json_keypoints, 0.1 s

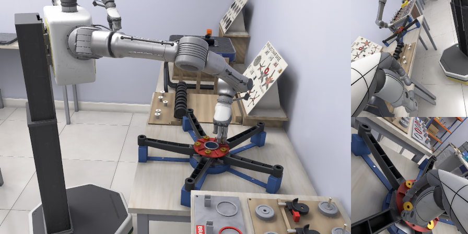R 575 -444 877, 1 0 -100, -64 -77 -1, 17, tips 16 34 134, 26 66 135, 6 68 135, -11 47 60. L 365 580 1092, 0 0 -100, -17 99 0, 4, tips 17 -36 122, 19 -66 124, 7 -47 80, -11 -43 71. Base. Camera -117 -1516 1620, 36 81 -46, 92 -38 4
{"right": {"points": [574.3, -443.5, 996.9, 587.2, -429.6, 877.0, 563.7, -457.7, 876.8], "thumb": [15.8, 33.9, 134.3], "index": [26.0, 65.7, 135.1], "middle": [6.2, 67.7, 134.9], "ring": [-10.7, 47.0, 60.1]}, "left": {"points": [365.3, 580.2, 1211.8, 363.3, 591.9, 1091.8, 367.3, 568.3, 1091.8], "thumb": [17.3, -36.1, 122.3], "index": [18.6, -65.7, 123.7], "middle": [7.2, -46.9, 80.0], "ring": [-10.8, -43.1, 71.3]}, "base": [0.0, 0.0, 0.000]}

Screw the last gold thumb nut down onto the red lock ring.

{"right": {"points": [574.6, -444.8, 995.5, 585.2, -441.7, 875.5, 564.5, -449.3, 875.5], "thumb": [14.8, 47.8, 130.1], "index": [24.6, 59.4, 133.6], "middle": [6.7, 61.1, 132.8], "ring": [-10.7, 46.4, 60.2]}, "left": {"points": [365.3, 579.8, 1212.0, 363.3, 591.3, 1092.0, 367.3, 568.0, 1092.0], "thumb": [17.1, -36.0, 122.3], "index": [18.3, -65.3, 123.6], "middle": [7.1, -47.0, 80.3], "ring": [-10.8, -43.3, 71.0]}, "base": [-0.1, 0.0, 0.000]}
